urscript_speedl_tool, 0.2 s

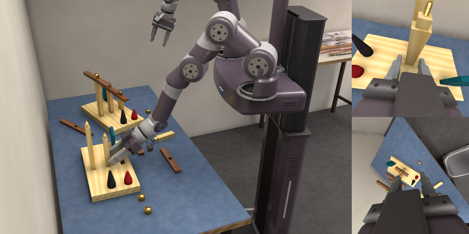R -85 484 1627, -29 94 16, 93 32 -20, 51. L -252 784 1116, -80 53 -29, -34 0 94, 46. Base. Camera 845, 0 48 88, 100 1 0

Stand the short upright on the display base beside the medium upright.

speedl(in_tool([-0.069, 0.056, 0.060, -0.19, -0.23, -0.53]), a=5) # right
rq_move(117) # right
speedl(in_tool([0.023, -0.002, -0.095, 0.00, 0.00, 0.00]), a=5) # left
rq_move(131) # left
set_base([0.000, 0.000, 0.00])
